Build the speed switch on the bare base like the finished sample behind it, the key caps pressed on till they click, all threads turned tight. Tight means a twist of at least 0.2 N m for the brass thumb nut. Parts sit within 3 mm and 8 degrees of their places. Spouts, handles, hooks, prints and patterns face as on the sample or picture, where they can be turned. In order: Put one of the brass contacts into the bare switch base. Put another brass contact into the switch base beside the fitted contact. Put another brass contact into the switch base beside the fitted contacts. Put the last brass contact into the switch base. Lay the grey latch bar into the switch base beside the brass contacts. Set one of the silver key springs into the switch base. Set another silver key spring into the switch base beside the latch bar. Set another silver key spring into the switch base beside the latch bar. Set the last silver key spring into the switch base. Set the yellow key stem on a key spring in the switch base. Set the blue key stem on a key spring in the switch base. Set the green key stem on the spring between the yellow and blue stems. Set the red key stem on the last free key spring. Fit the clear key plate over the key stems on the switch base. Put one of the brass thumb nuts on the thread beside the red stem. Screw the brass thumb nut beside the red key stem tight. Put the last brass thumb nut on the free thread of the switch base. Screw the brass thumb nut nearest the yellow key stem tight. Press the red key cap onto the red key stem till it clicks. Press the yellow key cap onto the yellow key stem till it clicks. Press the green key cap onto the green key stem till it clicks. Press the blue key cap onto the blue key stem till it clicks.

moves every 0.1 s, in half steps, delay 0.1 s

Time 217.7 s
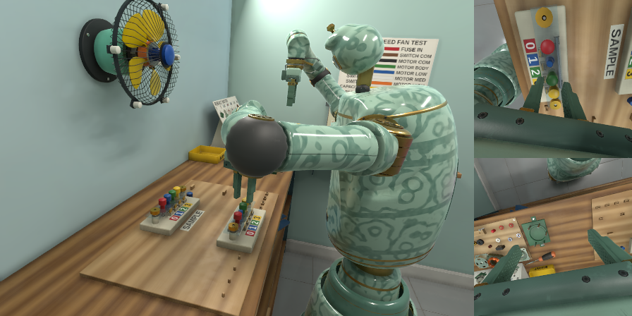C518 R554534525501600500473501404110e594508578 L510589424500600500417500556030e509532352

L446500557505448497500
L435500566507438498500
L429498571508434500500
L428498575508432500500
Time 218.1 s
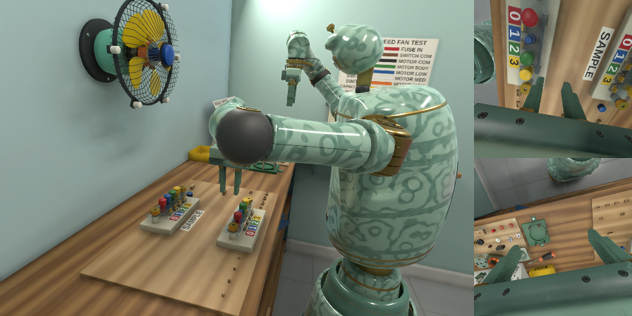C518 R554535525501600500473501404110e594508578 L499589436502600503403501523030e505530362

L428498577508430500500
L426500574508430502500
L427504572507432504500
L431514572507436504500
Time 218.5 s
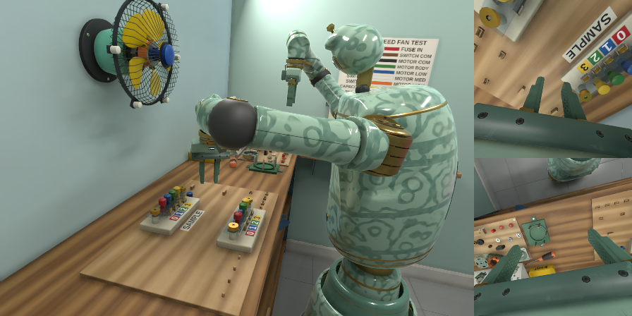C518 R554535525501600500473501404110e594508578 L483589452499600508404501471030e500528378

L437524565507440504500
L455534547507456506500
L473538528505474506500
L488530511501488502500
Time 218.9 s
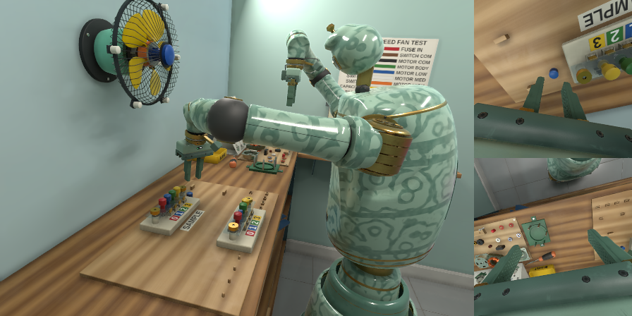C518 R554535525501600500473501404110e594508578 L469595466492599510425500434030e499530393

L497518503
L500510500
L501506498502500501500
hold
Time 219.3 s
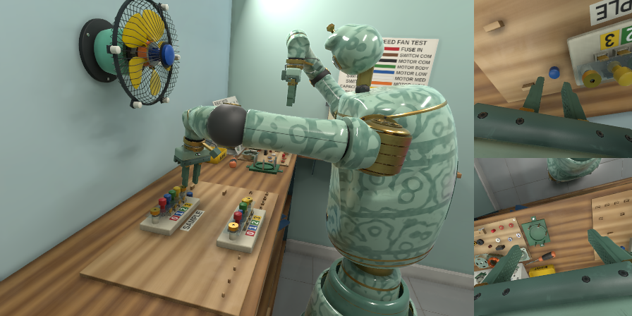C518 R554535525501600500473501404110e594508578 L468599468490599510429500430030e499533395

hold
hold
L500514500
L500528500
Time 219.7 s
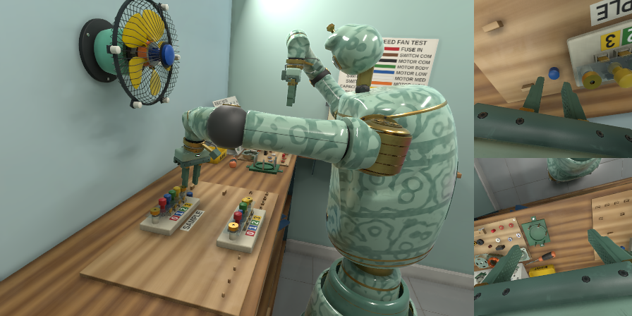C518 R554535525501600500473501404110e594508578 L468600467490599510429500430030e498534395

L500530500
L502524499
L501520498
L501516498
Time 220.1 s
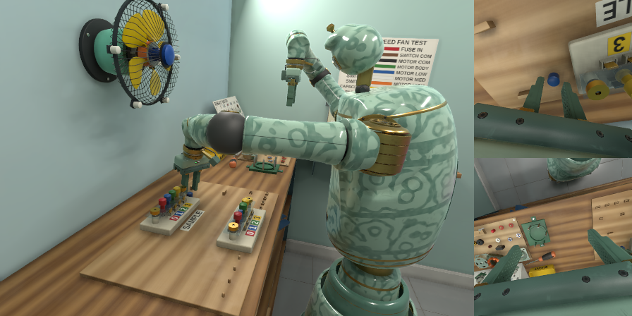C518 R554535525501600500473501404110e594508578 L468606467490599510429500430030e498537395

L502512501
L502508501
hold
hold
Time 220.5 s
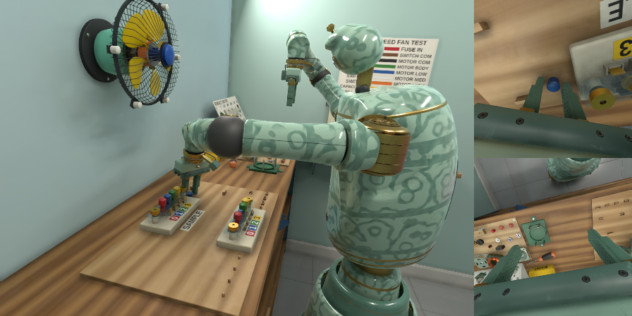C518 R554535525501600500473501404110e594508578 L468609467490599510429500430030e498539395

L500498500500500500470
hold
hold
hold
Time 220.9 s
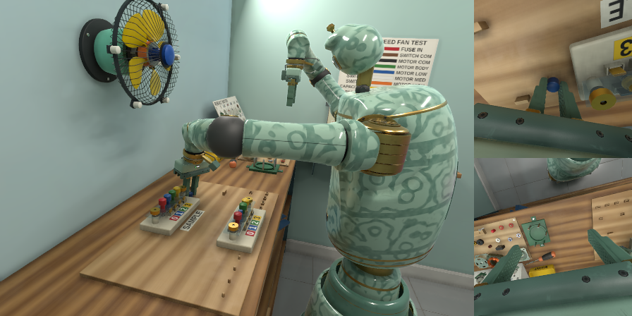C518 R554535525501600500473501404110e594508578 L468609467490599510429500430020e498539396

L501498498
L501488498
L502474499
L508452494500502500500e501464490
L515436484500506500500
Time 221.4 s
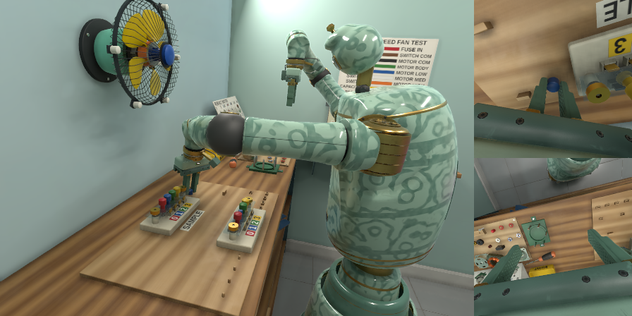C518 R554535525501600500473501404110e594508578 L468605467490599510428500430020e498538395

L530428463498514499500
L545430444498522499500
L555444433500526500500
L561462426499528498500
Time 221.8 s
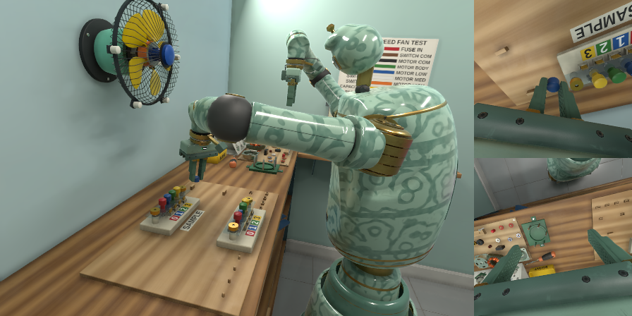C518 R554535525501600500473500404110e594508578 L475590458491599511420500440020e499528385

L564482425499530498500
L564496425498532499500
L562500424498532499500
L562500424499530498500
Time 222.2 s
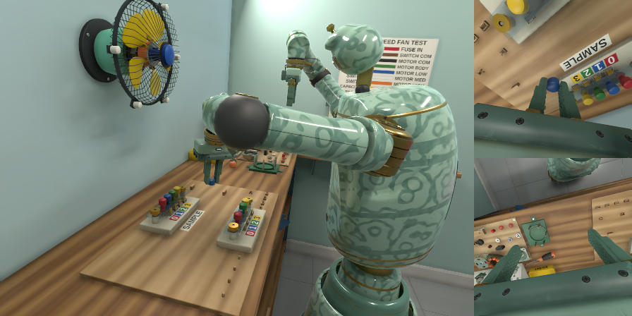C518 R554535525501600500473500404110e594508578 L489587442494599513409499460020e504526365

L564502423499530498500
L564502425498530499500
L558502431498528499500
L549502439499524498500
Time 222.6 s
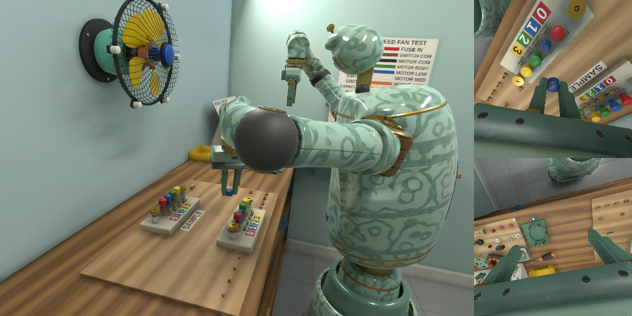C518 R554535525501600500473500404110e594508578 L502587425497599514402500481020e513528348

L536510456499516498500
L520518475498510499500
L509518490
L502514499
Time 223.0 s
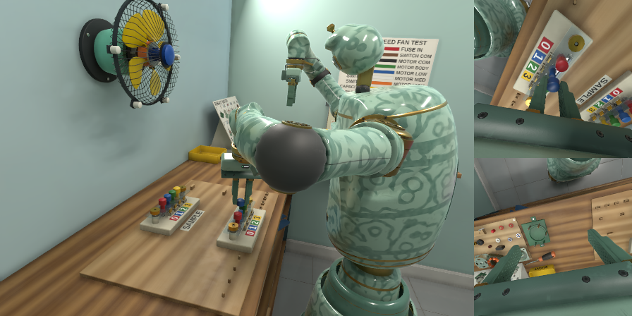C518 R554535525501600500473500404110e594508578 L509589417499599514400500492020e520531338

L500510500
hold
L502502499
hold
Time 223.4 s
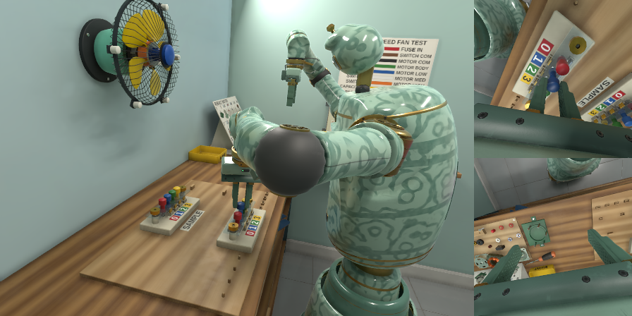C518 R554535525501600500473501404110e594508578 L509591417499599513400500492020e520533338

hold
hold
L499502502
L499504502
L499508502
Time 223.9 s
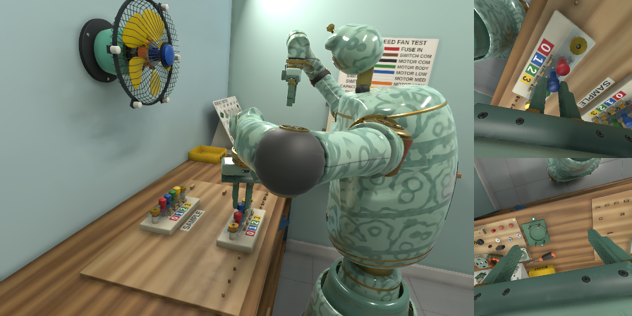C518 R554535525501600500473501404110e594508578 L509592417499599513400500492020e520533338

L500512500
L502514501
L502516501
L500516500
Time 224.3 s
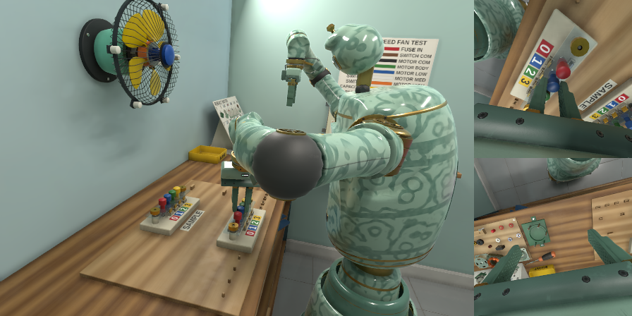C518 R554535525501600500473501404110e594508578 L509594417499599513400500492020e519534338

L501516498
L500518500
L500522500
hold
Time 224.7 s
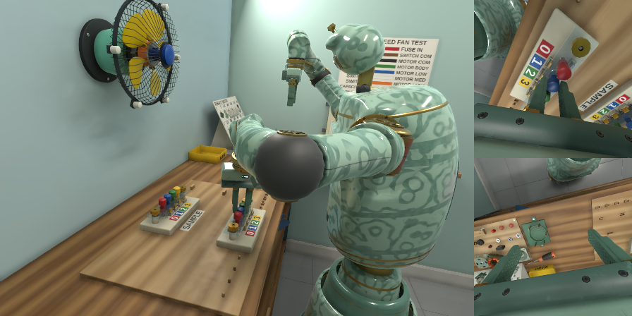C518 R554535525500600500473500404110e594508578 L509595418499599514400500492020e519535338

hold
L501510498
L501502498501502498510
L501500498
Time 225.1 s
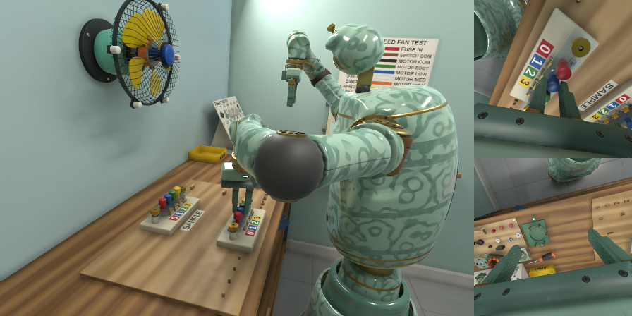C518 R554535525501600500473500404110e594508578 L509595418499599514400500492020e519535338

hold
hold
L500496500
L500484500
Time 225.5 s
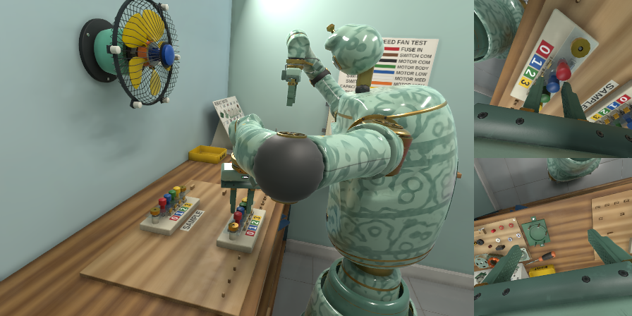C518 R554534525501600500473501404110e594508578 L509595417500599514400501493030e519535338

L500468500
L502448499
L505430491498498499540
L513420470494498500500
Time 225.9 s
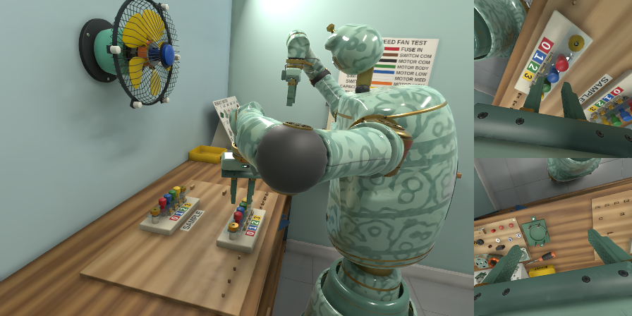C518 R554535525501600500473501404110e594508578 L509586417499599514400500493030e520532338

L520420447490500499500
L528430427486500498500
L530446419484500499500
L523470434486500498500
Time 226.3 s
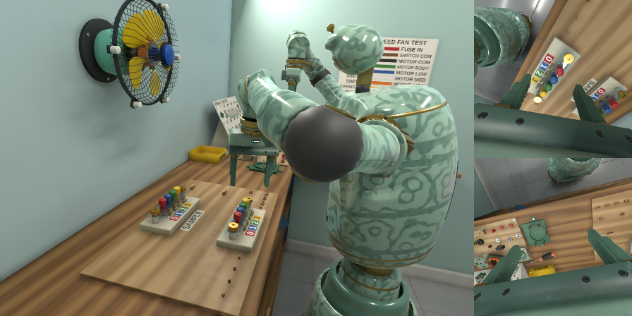C518 R554535525501600500473500404110e594508578 L513570404499600506400500492070e528525332

L514490458490500497500
L508498479
L504500493496500499500
hold
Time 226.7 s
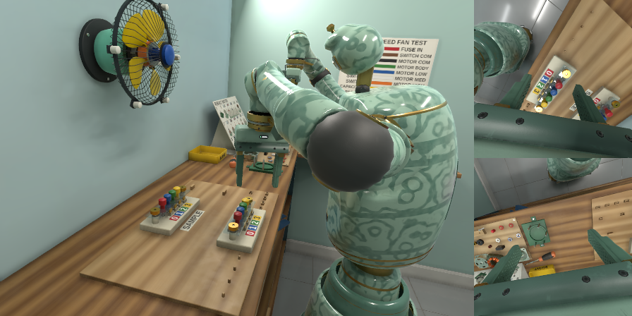C518 R554535525501600500473500404110e594508578 L516567397500600501400500492070e534526327

L500500500
hold
hold
hold
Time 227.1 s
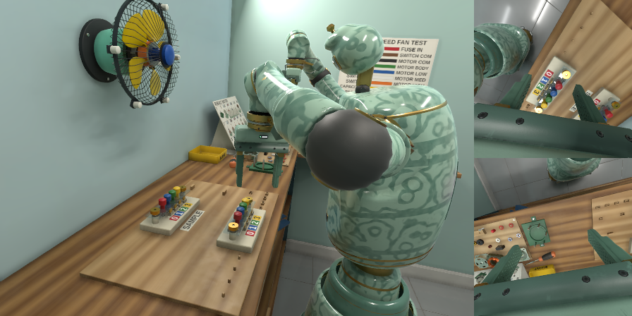C518 R554535525501600500473501404110e594508578 L516567396500600500400500492070e534525328

hold
hold
hold
hold
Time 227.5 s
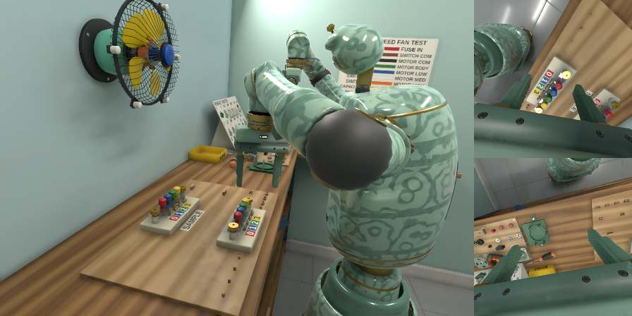C518 R554535525501600500473501404110e594508578 L516567396500600500400500492070e534525328

hold
hold
hold
hold
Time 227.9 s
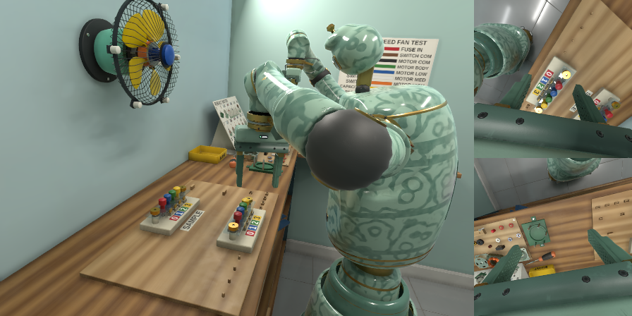C518 R554535525501600500473501404110e594508578 L516567396500600500400500492070e534525328

done
